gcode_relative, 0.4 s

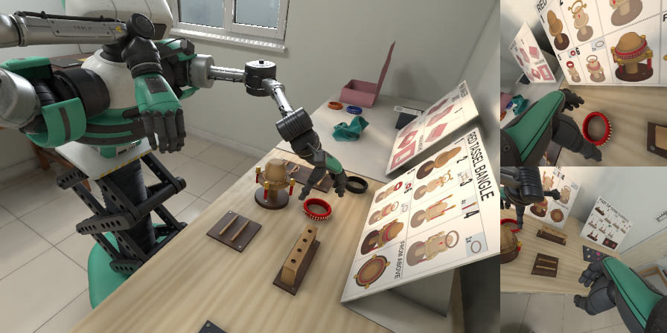R 374 -109 223, 0 0 -100, 91 -42 0, 23, tips 15 28 125, 21 66 125, 4 66 125, -13 67 122, -28 68 109. L 665 114 68, -1 0 -100, -71 -71 1, 94, tips 15 8 124, 21 -101 125, 4 -101 126, -13 -101 121, -28 -101 104. Base. Camera 765 -470 503, -40 73 -55, 86 51 6

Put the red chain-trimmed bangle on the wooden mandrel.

T1 G91 G1 X0.0 Y0.0 Z0.0 A0.0 B0.0 C0.0 S23.5
T2 G91 G1 X0.9 Y-0.3 Z-4.1 A-0.1 B0.0 C0.4 S94.0
